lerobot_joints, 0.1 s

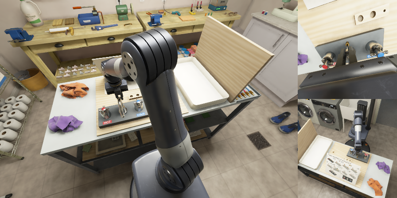R joints -20 35 85 0 60 21, 493 162 121, 0 0 -100, -1 -100 0, 13. Torso joints 523. Base. Head -17 52. Camera 13 132 682, 59 -18 -79, -30 -96 0
{"j1.pos": -20.4, "j2.pos": 34.5, "j3.pos": 84.8, "j4.pos": 0.1, "j5.pos": 60.4, "j6.pos": 20.8, "grip.pos": 11, "t1.pos": 523.4, "forward.pos": 0.0, "left.pos": 0.0, "turn_left.pos": 0.0, "pan.pos": -17.2, "tilt.pos": 51.7}

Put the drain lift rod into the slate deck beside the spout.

{"j1.pos": -20.4, "j2.pos": 35.0, "j3.pos": 85.1, "j4.pos": 0.1, "j5.pos": 59.6, "j6.pos": 20.8, "grip.pos": 9, "t1.pos": 523.5, "forward.pos": 0.2, "left.pos": -0.2, "turn_left.pos": 0.0, "pan.pos": -17.2, "tilt.pos": 51.7}
